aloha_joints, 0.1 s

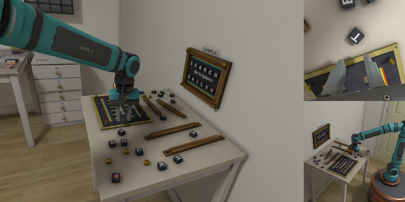R joints -42 -5 118 1 67 -52, 445 352 838, -1 1 -100, -100 -7 0, 32. Camera 390 -291 1246, 22 87 -45, 97 -20 9
[-0.738, -0.083, 2.055, 0.010, 1.165, -0.905, 0.29]

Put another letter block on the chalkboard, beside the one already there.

[-0.636, -0.159, 2.134, 0.002, 1.169, -0.970, 0.29]
